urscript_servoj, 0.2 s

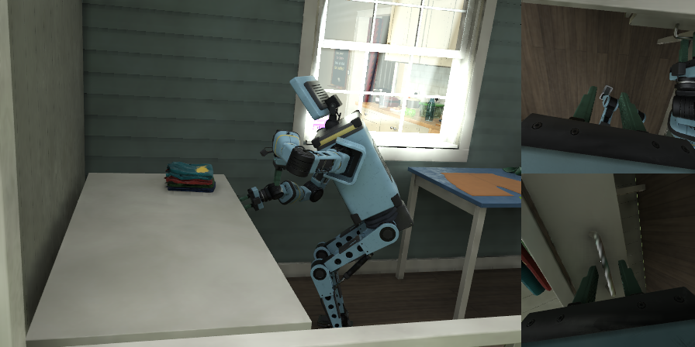R joints 55 1 -54 93 -23 -49 134, 569 98 711, 84 38 -38, -35 -15 -92, 35. L joints 137 67 -87 140 101 -97 -91, 358 271 911, 6 4 -100, 28 -96 -3, 38. Torso joints 310. Base. Camera 62 2409 1514, 17 -95 -26, -98 -19 8
servoj([0.9614, 0.0090, -0.9452, 1.6182, -0.3998, -0.8544, 2.3384]) # right
rq_move(175) # right
servoj([2.3873, 1.1716, -1.5249, 2.4449, 1.7612, -1.6922, -1.5816]) # left
rq_move(167) # left
set_torso([0.310])
set_base([0.000, 0.000, 0.0000])

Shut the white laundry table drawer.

servoj([0.9117, 0.0483, -0.9563, 1.7301, -0.4100, -0.9050, 2.3257]) # right
servoj([2.3857, 1.1782, -1.5231, 2.4468, 1.7616, -1.6850, -1.5862]) # left
rq_move(147) # left
set_base([0.000, 0.000, -0.0001])
